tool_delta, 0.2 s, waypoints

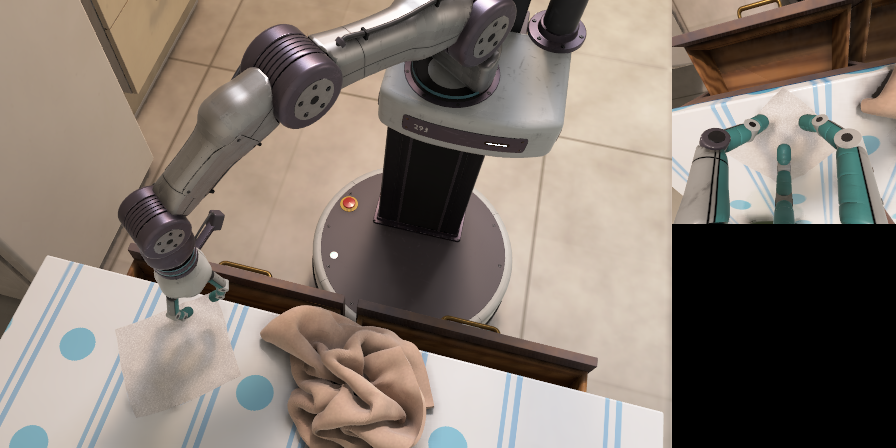R -214 841 341, 0 100 0, 55 0 -84, 34, tips 0 -24 123, 20 12 123, -20 12 123. Camera 1639, -1 88 48, 100 1 0

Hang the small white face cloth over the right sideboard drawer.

R500501516500499500501t500500500i501501500m499501500
